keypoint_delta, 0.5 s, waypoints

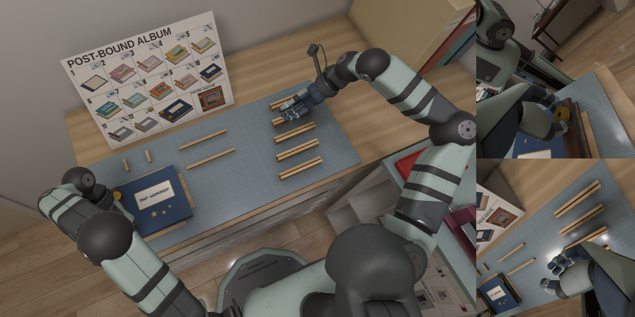R 126 764 441, -87 28 -40, 19 95 26, 17, tips 13 24 104, 17 54 105, 3 54 105, -11 55 102. L -295 891 147, 0 100 -1, -74 1 67, 18, tips 11 -25 104, 20 -56 105, 5 -55 105, -9 -36 47. Base. Camera 952, 1 93 37, 100 -1 0

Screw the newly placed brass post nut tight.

R499500499t500500500i501501500m500500500r500500500 L499499498486499467513500537t500503500i500496500m500497500r500500500 B500500500
